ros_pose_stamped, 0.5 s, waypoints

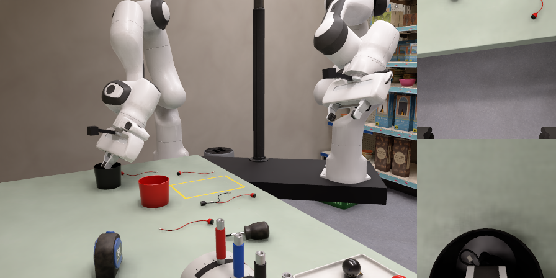R 580 -374 916, 48 -37 -80, -61 -79 0, 0. L 546 292 1064, 47 -41 -78, -81 -56 -19, 80. Camera 1581 181 1223, -95 -23 -21, -23 97 -3
right_pose: {position: {x: 0.5802, y: -0.3743, z: 0.9164}, orientation: {x: 0.897, y: -0.306, z: 0.303, w: 0.104}}
right_gripper: {position: 0.0000}
left_pose: {position: {x: 0.5458, y: 0.2916, z: 1.0643}, orientation: {x: 0.820, y: -0.465, z: 0.326, w: 0.067}}
left_gripper: {position: 0.0800}

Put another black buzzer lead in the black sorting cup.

right_pose: {position: {x: 0.5814, y: -0.3758, z: 0.9052}, orientation: {x: 0.897, y: -0.306, z: 0.303, w: 0.103}}
left_pose: {position: {x: 0.5457, y: 0.2918, z: 1.0644}, orientation: {x: 0.821, y: -0.465, z: 0.326, w: 0.067}}
